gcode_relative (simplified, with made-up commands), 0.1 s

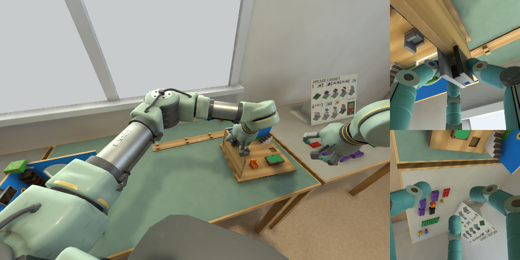R 581 -281 229, 59 -4 -81, 78 28 56, 49, tips 0 -41 146, 25 15 147, -24 14 147. L 603 -8 162, 47 18 -86, -49 86 -9, 23, tips 0 23 148, 15 -9 150, -14 -11 149. Base. Camera 108 24 587, 74 24 -63, 31 -95 0

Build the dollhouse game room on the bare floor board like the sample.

T1 G91 G1 X0.0 Y0.0 Z0.0 A0.0 B0.0 C0.0 S49.0
T2 G91 G1 X0.0 Y-0.1 Z-3.5 A0.0 B0.0 C0.0 S8.6
